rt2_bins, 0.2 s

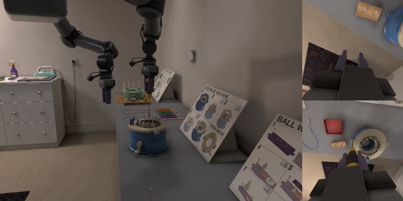R 485 53 267, 0 0 -100, -6 -100 0, 30. L 311 214 191, 0 -1 -100, 0 -100 1, 36. Base. Camera -47 -936 473, 47 85 -23, 88 -48 1

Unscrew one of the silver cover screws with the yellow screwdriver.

0 129 128 128 128 128 144 255 128 128 128 128 128 128 158 128 128 128
